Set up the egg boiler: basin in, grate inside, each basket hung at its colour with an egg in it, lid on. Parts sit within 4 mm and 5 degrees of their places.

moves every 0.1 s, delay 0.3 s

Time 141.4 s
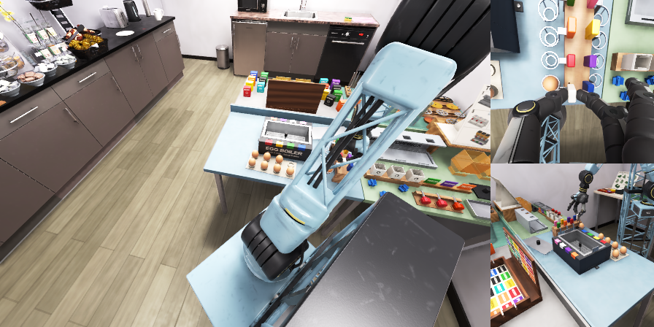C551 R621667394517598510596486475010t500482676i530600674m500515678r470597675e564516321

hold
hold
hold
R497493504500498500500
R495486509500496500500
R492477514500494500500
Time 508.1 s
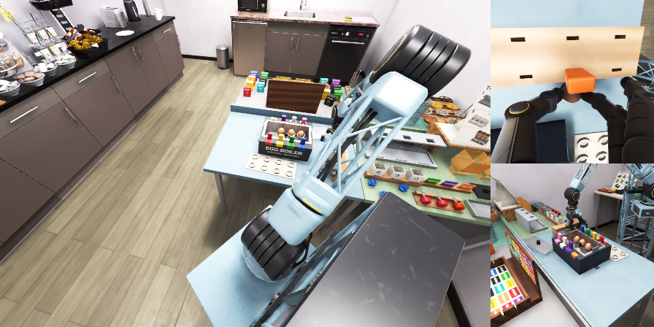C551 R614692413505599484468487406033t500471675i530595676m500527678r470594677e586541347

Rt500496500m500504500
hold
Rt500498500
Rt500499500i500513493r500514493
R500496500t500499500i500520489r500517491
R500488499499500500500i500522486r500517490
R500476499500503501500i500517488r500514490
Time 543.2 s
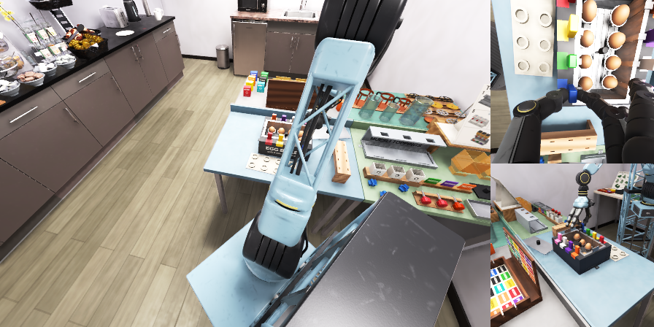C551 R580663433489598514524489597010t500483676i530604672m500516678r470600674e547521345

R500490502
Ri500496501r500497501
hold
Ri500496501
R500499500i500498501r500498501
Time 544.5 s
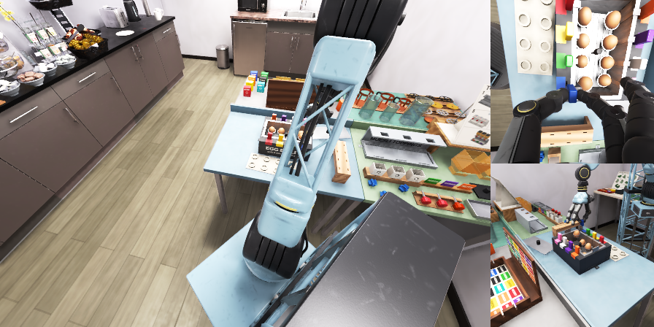C551 R580656434489598514524489597010t500483676i530594676m500516678r470595676e545519341

R521467489500483500500
R528476485500475500500
R530487484500469500500
R530495484500467500500
R531499485500466500500
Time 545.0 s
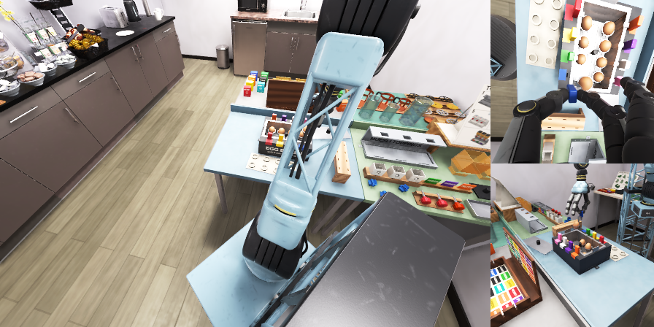C551 R586640431487598512505489599010t500483676i530594676m500516678r470595676e546516334

R530500484500465500500
R529501484500465500500
R530502484500466500500
R531506484500466500500
R532516484500466500500
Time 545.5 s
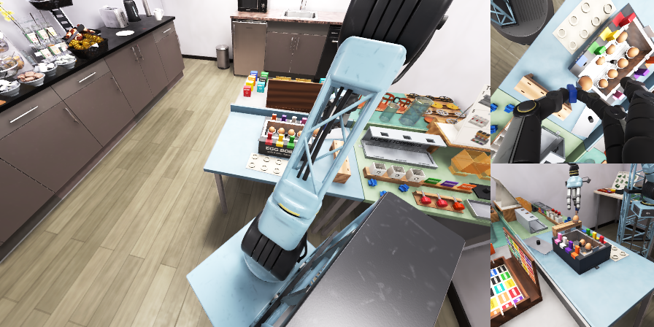C551 R602638422482598502445488583010t500483676i530594676m500516678r470595676e557519335

R533527482500468500500e529515504
R529537484500475500500
R523542488500483500500
R511540494500491500500
R504535498
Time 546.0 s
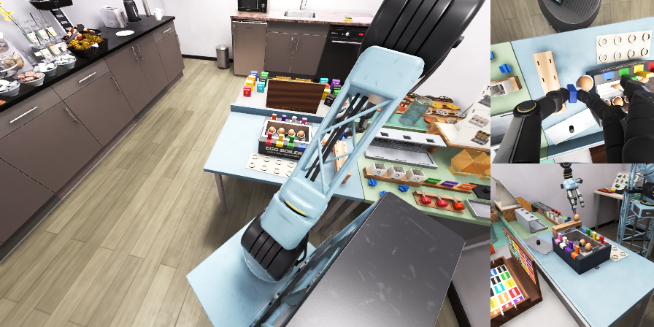C551 R621649412483598491406487532010t500483676i530594676m500516678r470595676e571526337

R501526499500500499500
R501517500
R501508500
hold
hold
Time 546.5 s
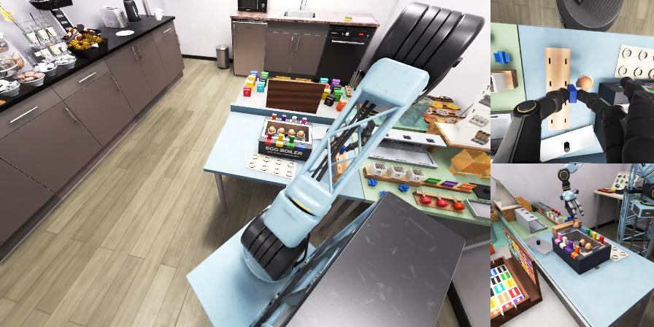C551 R625666410484598489404487525010t500483676i530594676m500516678r470595676e577532342

hold
hold
R501502500
R502505499
R502506499
R501505500
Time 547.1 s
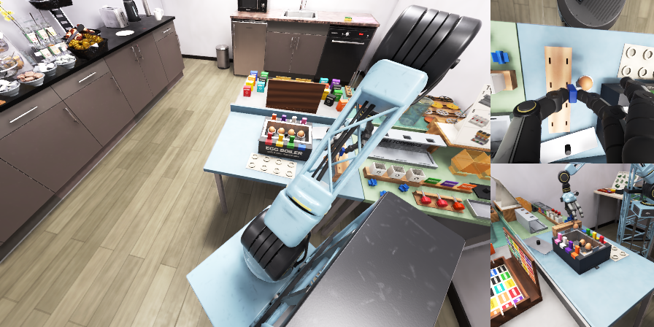C551 R625667410485598490404488525010t500483676i530594676m500516678r470595676e578533342

hold
hold
hold
hold
hold
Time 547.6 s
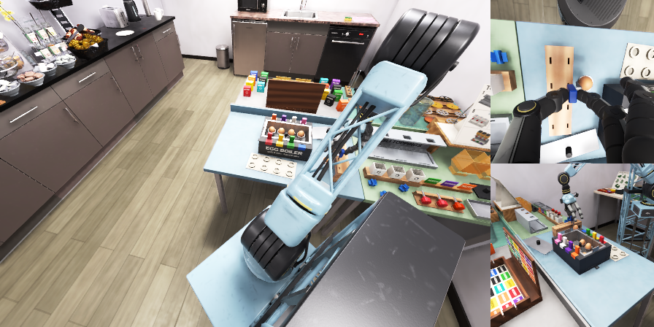C551 R625669410485598490404487525010t500483676i530594676m500516678r470595676e579534343

R500501499
R500502499
R500504500
R500504500
R500504500
R500504500
R500505500
R500505500
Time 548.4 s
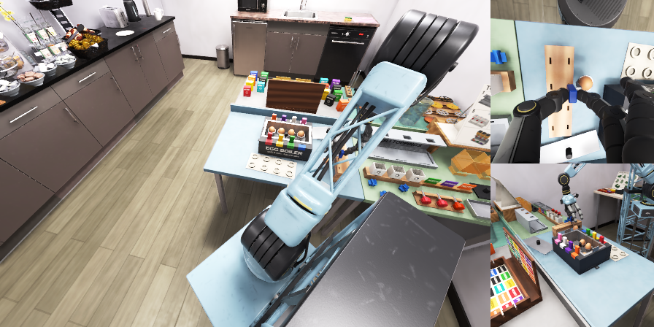C551 R625671410485598490404487525010t500483676i530594676m500516678r470595676e579534343

R500504500
R500504500
R500504500
R499504500
R499503500
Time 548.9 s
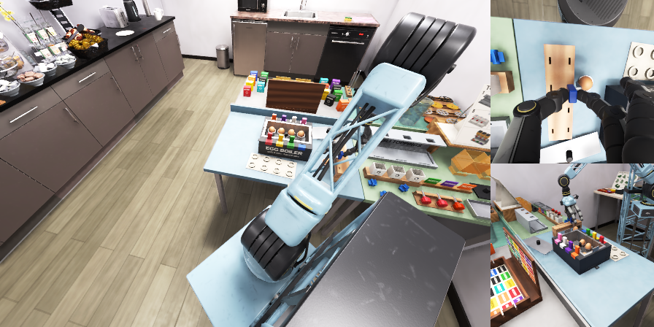C551 R626674410485598490404487525010t500483676i530594676m500516678r470595676e580535344

R500502499
R500501499
R500501500
R500501500
hold
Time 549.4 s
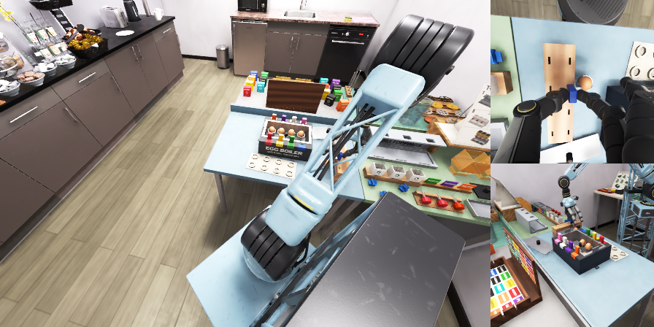C551 R626675410485598490404488525010t500483676i530594676m500516678r470595676e581536345

R499500500
hold
hold
hold
Rt500507498m500488496
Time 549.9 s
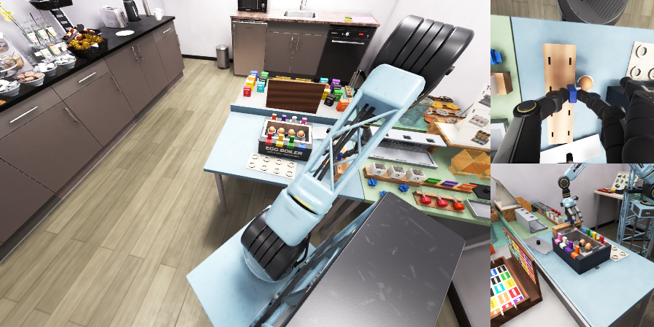C551 R625676410485598490404488525010t500483676i530594676m500516678r470595676e581536345

Rt500499500m500499500
Rm500501500
R500501500
Rt500499500m500501500
hold
Rt500497500m500503500
Rt500497499m500503499
Rm500502499
Rt500498500i500514493r500513493
Rt500499500i500520489r500517491
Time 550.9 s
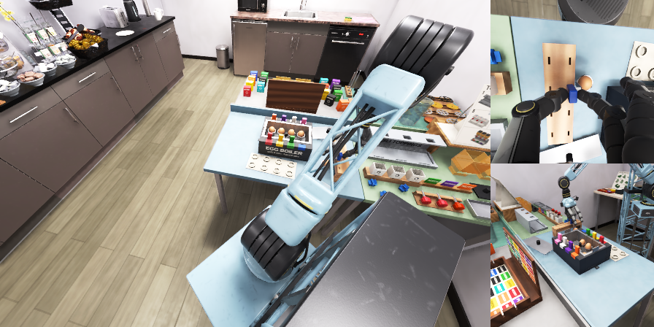C551 R625676410485598490404487525016t500479676i530594676m500519678r470595676e581536345

Ri500522487r500521487
Ri500516489r500516489
Ri500511491r500512490
Ri500507494r500509493
R500495500i500505496
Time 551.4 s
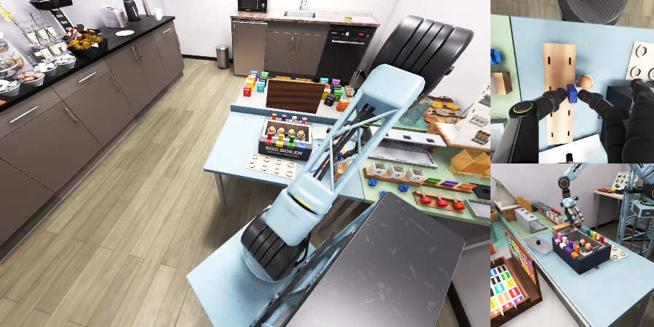C551 R625676410484598490404487525020t500477676i530617664m500520677r470615665e581536345

R500486500
R499479497504500499500i500501499r500501499
R498477493511500497500
R497482489518500495500
R496490485523499494500i500503497
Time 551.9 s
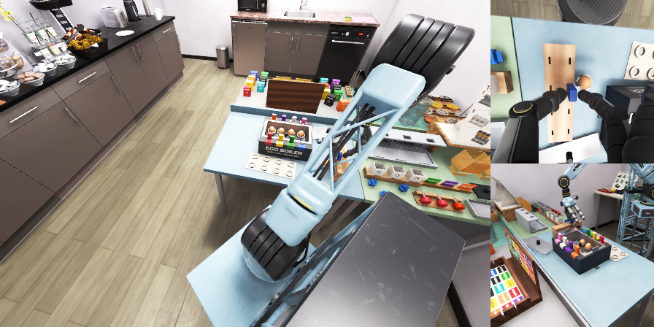C551 R625671410485599492404488524020t500477676i530625657m500520677r470624657e579533342

R497497485521499494500e488477460
R498499487516500495500e489484474
R498500494510501497500e493491485
R500501497e498497494
R500500499501500500500
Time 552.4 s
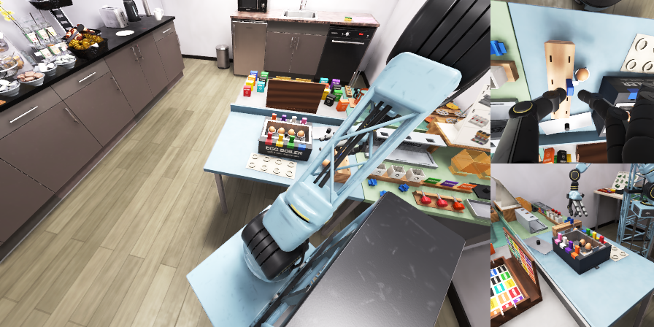C551 R624666405494597523403489520020t500477676i530622660m500520677r470625657e572520323

R500500500
hold
hold
hold
R499493501499495499500t500497500m500503500
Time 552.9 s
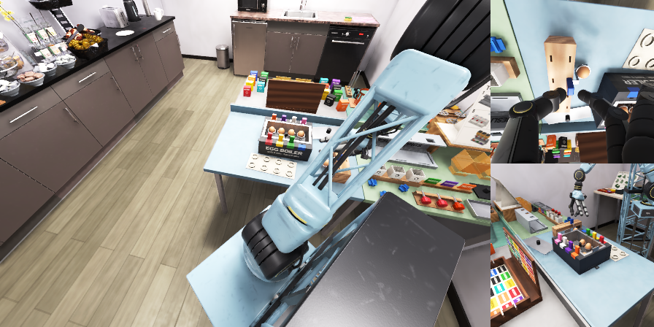C551 R624666403496596529403490520020t500477676i530622659m500520677r470625657e572520321

R498486502497490499500t500494500m500506500
R494485505493484498500t500491500m500509500
R491489508491479497500
R488494511490474496500m500505501
R486498511489471494500
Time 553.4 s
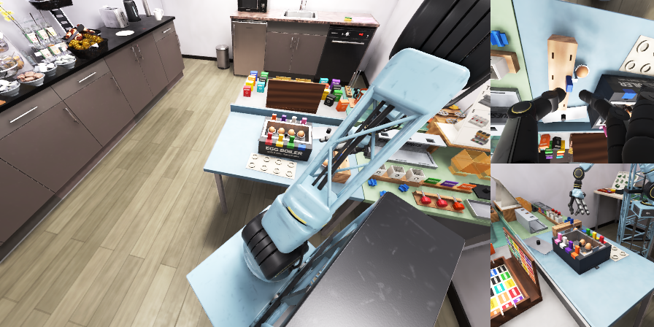C551 R623662404494597524401492507029t500473676i530622659m500525677r470625657e570519322

R485504511490470492500
R485511511491470491500
R488524509492470490500
R491536507493470490500
R494544504495473490500
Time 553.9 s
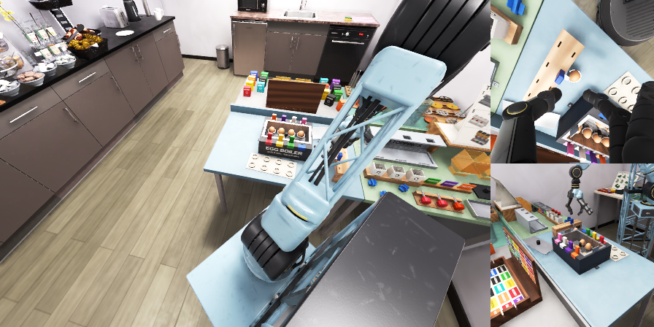C551 R616662409499600503411501455039t500468676i530622659m500530678r470625657e568521331

R496545501496478491500
R498536500498485494500
R499525499499491496500
R500512499500495498500
R499504499
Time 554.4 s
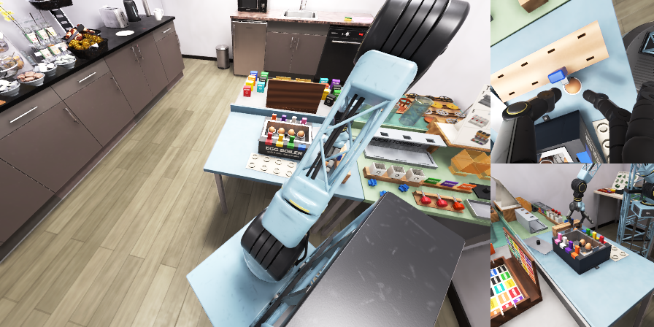C551 R613684411515599497441507419039t500468676i530622659m500530678r470625657e569529344

hold
hold
hold
R500506501
R500513501
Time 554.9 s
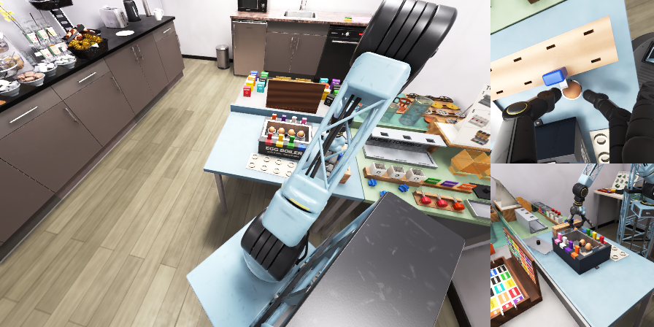C551 R613686411517599498444508418039t500468676i530622659m500530678r470625657e569530346

R500516501
R500513500
R499507499
hold
hold
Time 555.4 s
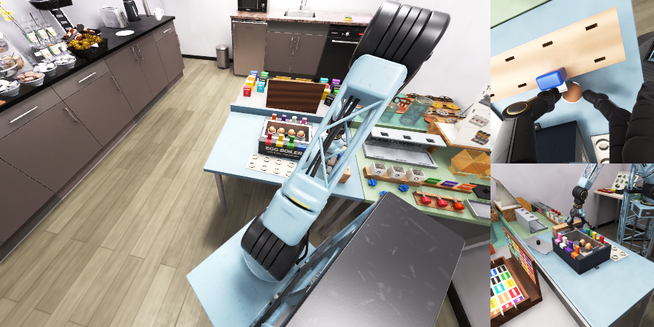C551 R613692411516599498444508418039t500468676i530622659m500530678r470625657e570533349

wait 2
Rt500501500i500502498m500498500
Rt500505500m500494500
hold
Ri500503497m500494500
Rt500501500m500497499
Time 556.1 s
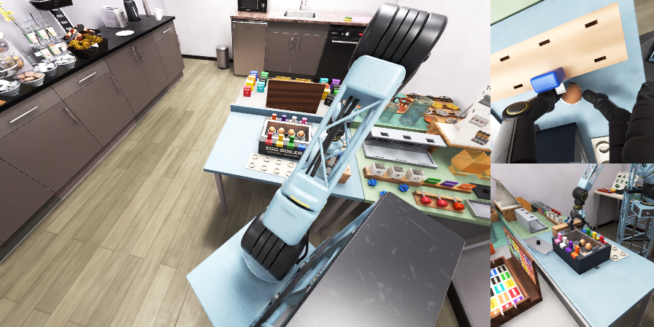C551 R613693411517599498444508418036t500469676i530622660m500529678r470625657e570533349

R500500500t500503499i500502498m500493497r500497503
Rt500506498i500498502m500488496r500493506
Rt500508498i500494505m500488496r500493506
Ri500492506m500488497r500492506
Rt500508498i500492506r500492506
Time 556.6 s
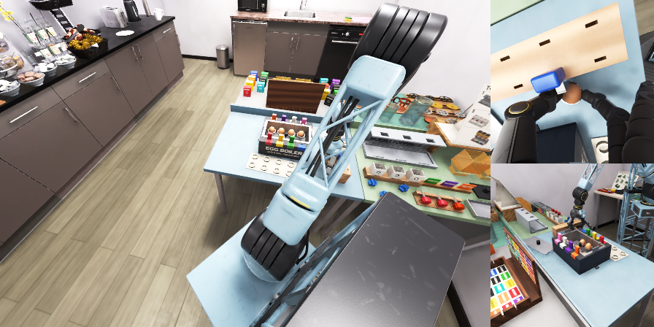C551 R613693411517599498444508418031t500471676i530620661m500525678r470623659e570533349

Ri500493505r500492506
Ri500494504r500492505
Ri500495503m500488496r500492505
Rr500492505
R500499500i500496502r500492505
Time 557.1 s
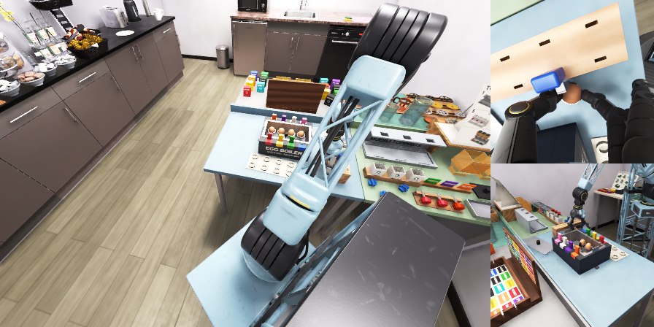C551 R613693411517599498444508418030t500472676i530610669m500525678r470611668e570533349

R500498501498500500500i500496502r500493504
R500498503493500500500i500495502
R500499504488500500500t500508498i500495502
R501500505485500500500i500495502r500498501
R500500505485500501500i500494503r500498501
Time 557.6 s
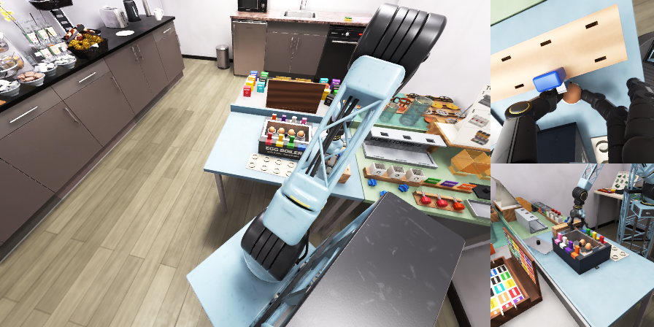C551 R613692412516598491444502417030t500472676i530601673m500525678r470599675e570534351

R500500504490501500500
R500501501
R499501499499500500500
R500501500
hold
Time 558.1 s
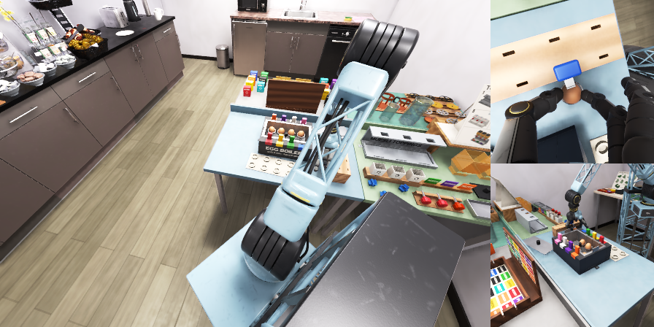C551 R614692413516595474443487419030t500472676i530595676m500525678r470598675e571541360

hold
R500501500
hold
hold
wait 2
R500500500500498500500
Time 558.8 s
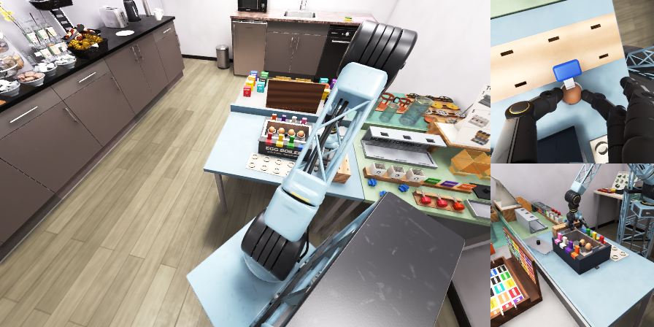C551 R613692413516595474444487418030t500472676i530595676m500525678r470598675e571541360

R500500500500496500500
R500500499500495500500
R500500499500496500500
hold
R500500500500499500500
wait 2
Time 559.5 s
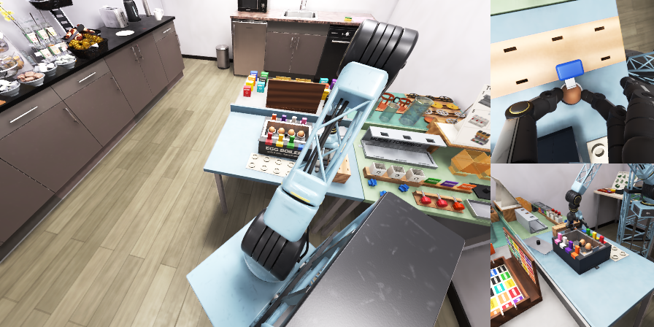C551 R613692413517595475449487415030t500472676i530595676m500525678r470598675e571540359

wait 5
Rt500504499m500494499
Rt500501500m500499500
Rt500499500m500501500
Rt500499500
Rt500498500m500501500
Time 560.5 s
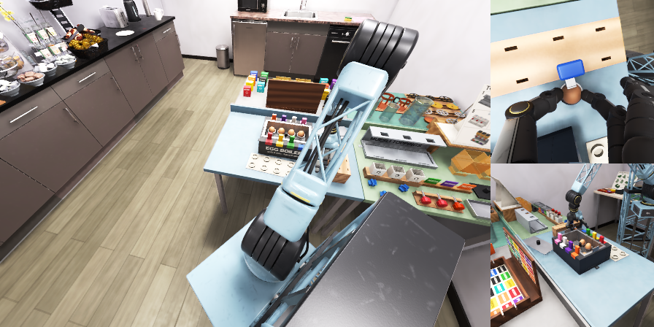C551 R613692413517595475449487415032t500471676i530595676m500527678r470598675e571540359

Rm500501500
Rt500495500m500504500
Rm500505500
Rt500497500i500502499r500502499
Ri500516492m500502500r500514492
Ri500520488r500516490
Ri500521486r500516490
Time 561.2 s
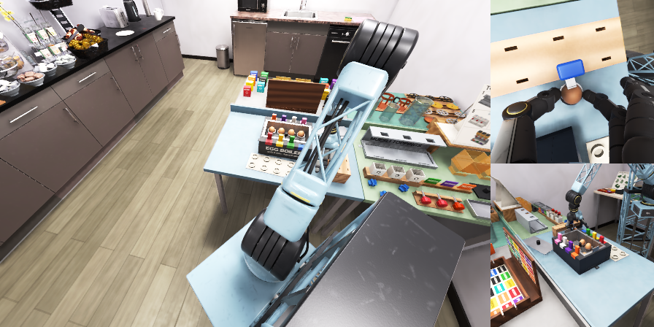C551 R613692413517595475449487415042t500466676i530596676m500532678r470599675e571540359

Ri500515489r500513490
Ri500511491r500511491
Ri500506495r500506495
Ri500502498r500509492
Rr500505496
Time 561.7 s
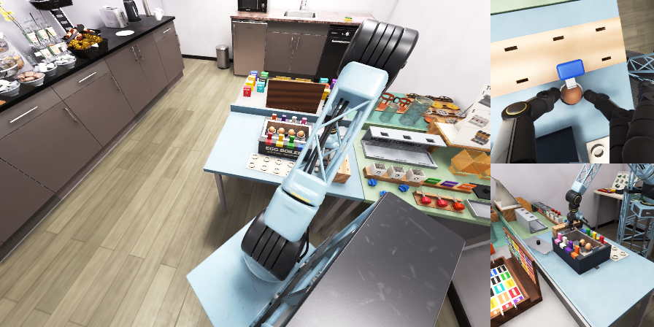C551 R613692413517595475449487415042t500466676i530622659m500532678r470618663e571540359

R499496500i500505496r500504497
R499488500
R500478500501503501500
R501468499502507502500
R502458499504514505500
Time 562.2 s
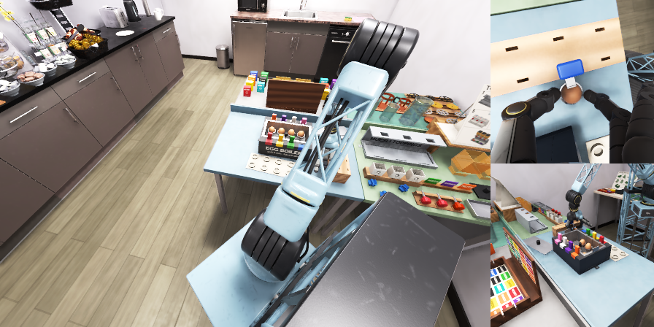C551 R613690413517595475449487415042t500466676i530623658m500532678r470624658e570539358

R502448499507522508500
R505448497509528509500
R508458493510530509500
R511474491511531508500
R514488488513532507500
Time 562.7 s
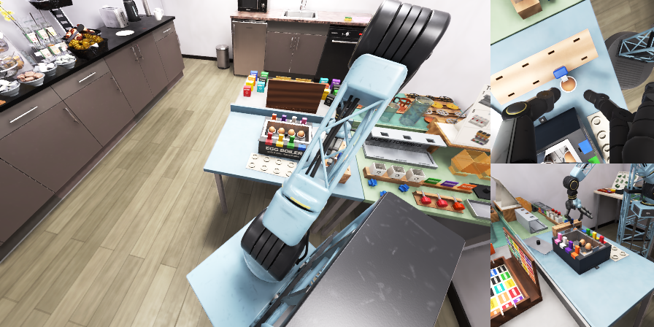C551 R614665412499599484423489437042t500466676i530625657m500532678r470624658e570529344

R514496487514533505500
R513499486514533504500
R512503487514531502500
R511508488513528500500
R508511491510523499500
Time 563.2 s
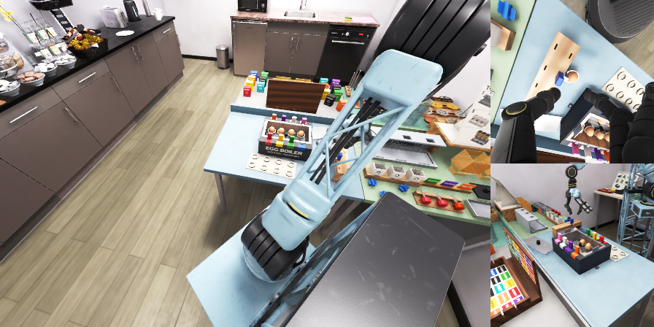C551 R621660407488598512401489489042t500466676i530625657m500532678r470624658e571522329

R504514495507516499500
R502512498504509499500
R501506499502504499500
hold
hold
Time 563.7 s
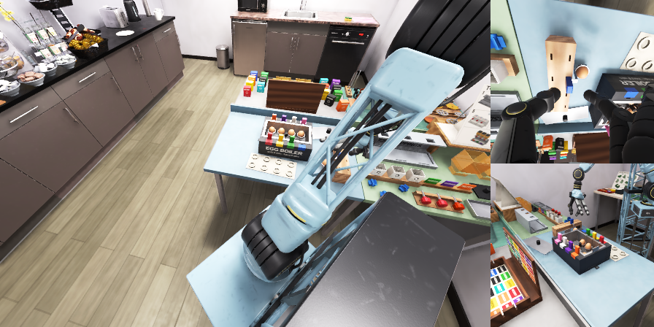C551 R624666404496596529402490520042t500466676i530625657m500532678r470624658e570520322

hold
hold
R500501503496500501500t500504500m500496500
R501503506491500502500t500506500m500492500
R501505508488500503500m500494500
R502504507488500503500t500506500m500494500
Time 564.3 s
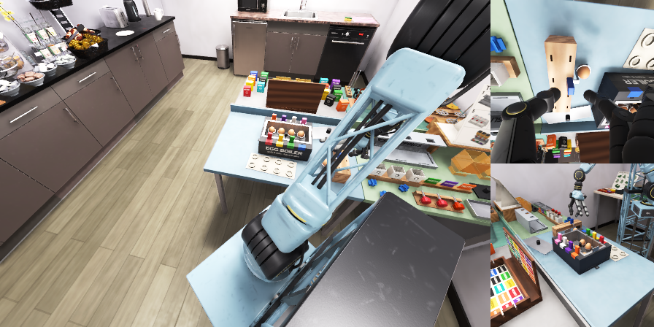C551 R624666404496596527403490520041t500467676i530625657m500531678r470624658e570520324

R502503507488500503500t500506500m500495500
R501504507487500503500t500502499i500499501m500497499
R502505508487500502500t500505499i500497503m500492498r500499501
R502505508488500502500t500501500i500499500m500499500r500501499
R501508506490500502500t500503499i500499500m500496499r500500499
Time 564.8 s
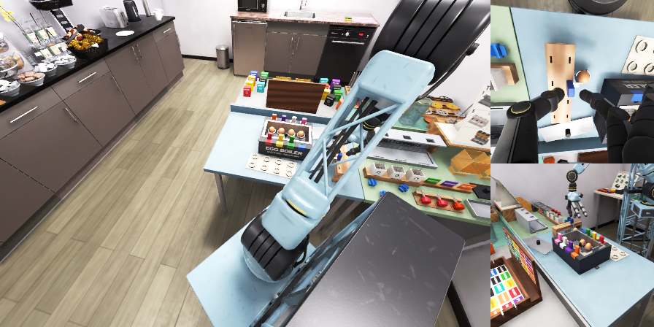C551 R625669408490599503403489523024t500475676i530625657m500522678r470624658e572526337

R501511504492500502500t500500501i500501499m500502501r500502498
R501513502r500503497
R500514502i500503497
R499509500i500505496
R499503500500500500500
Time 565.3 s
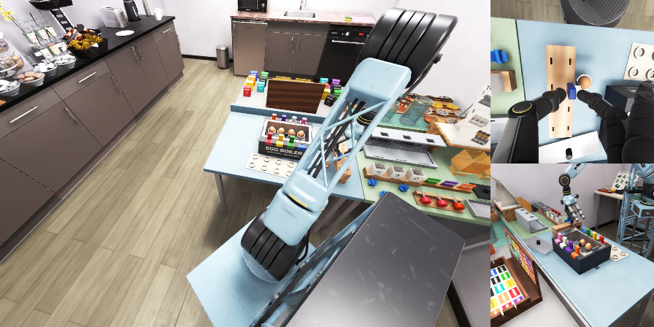C551 R626673410487599489403490524020t500476676i530621660m500520678r470622660e574535348

hold
hold
Ri500502498
hold
Rt500503500i500501499m500498500r500502498
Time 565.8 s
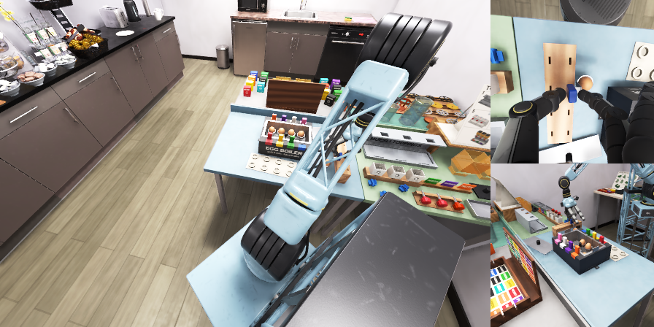C551 R625676410487598489403490524021t500476676i530623659m500521678r470622659e575536349

R501500500t500506500m500495500
hold
Rt500506500m500495500r500503497
Rt500503500m500501500
Rt500503498i500501499m500495498r500502498
Ri500498502r500499500
Rt500503499i500496503m500492498r500498501
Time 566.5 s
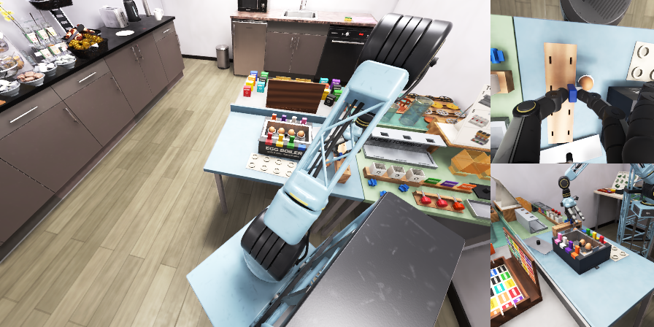C551 R626676410487598489403489524013t500482677i530623659m500518679r470621660e575536349

Ri500496503r500499501
Rt500504499m500494498r500501499
Ri500501499r500502498
hold
Ri500503497r500498502
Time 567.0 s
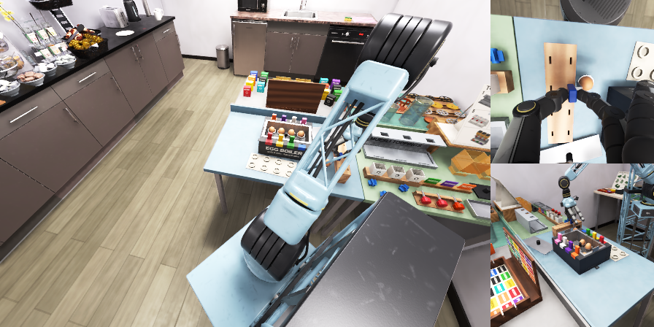C551 R626676410487598489403490524012t500481676i530614666m500516678r470616664e575536349

Rt500505498m500492497r500496503
R500499500t500510496i500503498m500486494r500495503
Rt500514494i500502499m500478490r500496503
R500498500t500515494i500499500m500477490r500493504
R500497500i500497502r500492505
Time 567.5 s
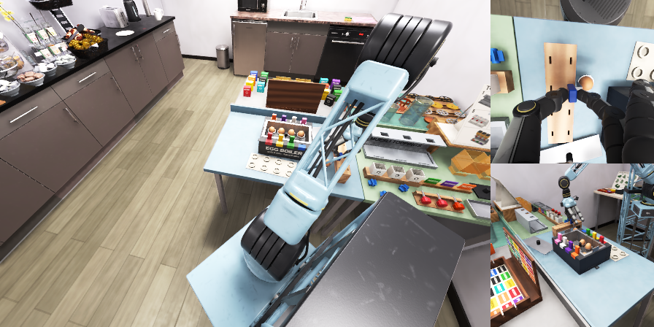C551 R626675410487598489403490524011t500482676i530612667m500516678r470612667e575536349

R500495500i500495503
R499494500i500492505r500492504
R499492500i500493504r500493504
R499490500i500494504r500493503
R500487500i500495503r500494503
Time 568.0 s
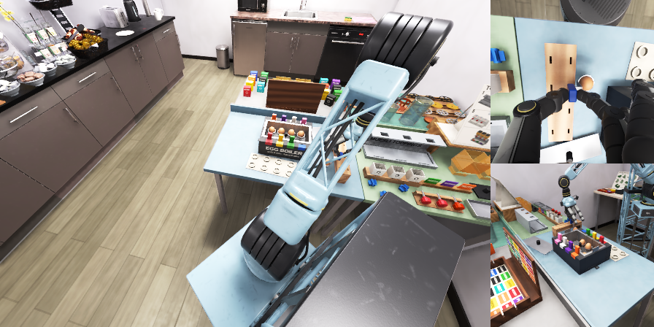C551 R626674410487599489403490524010t500483676i530608670m500516678r470604672e575535349

R500486499
R500485500i500499500
R500486500
R500491500i500499500
Ri500497501
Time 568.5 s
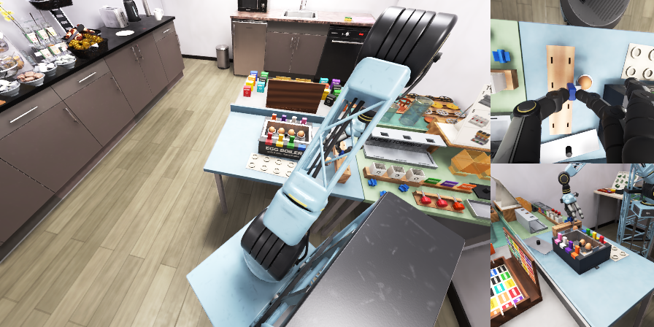C551 R626667410487599489403490524009t500483676i530601674m500516678r470595676e573532346

hold
Ri500496502
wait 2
R500502500500501501500
R500505499
R500506499500501501500
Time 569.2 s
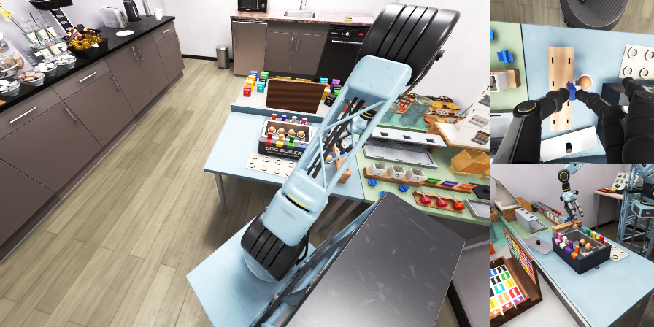C551 R626665410487598489403490524009t500483676i530596676m500516678r470595676e572532346

R500505500
hold
hold
hold
hold
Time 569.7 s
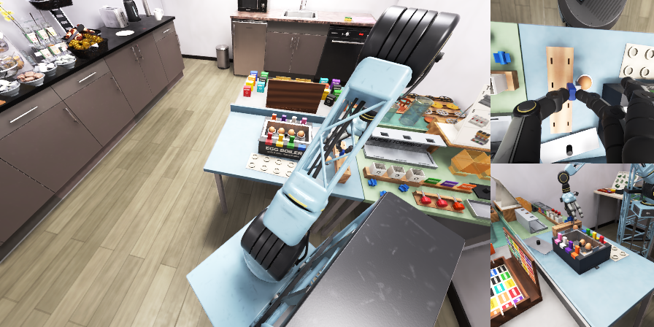C551 R626668410485598489404488525009t500483676i530596676m500516678r470595676e574533347

hold
R499501500
R499502500
R500504500
R500504500
R500504499
R500504499
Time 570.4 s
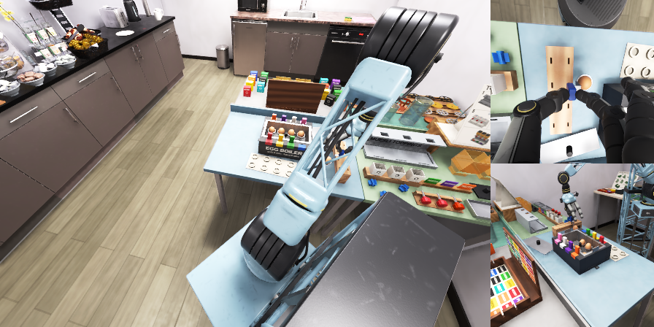C551 R626669410485598489404488525009t500483676i530596676m500516678r470595676e574533347

R500504500
R500504500
R500504500
R500504500
R500505500
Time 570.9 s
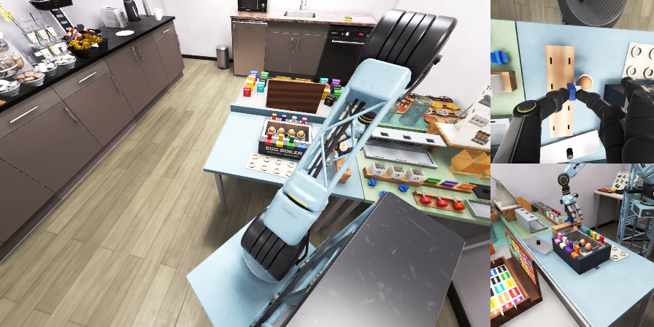C551 R626671410485598489404488525009t500483676i530596676m500516678r470595676e575534348

R499505500
R500503500
R500502500
hold
R500502499
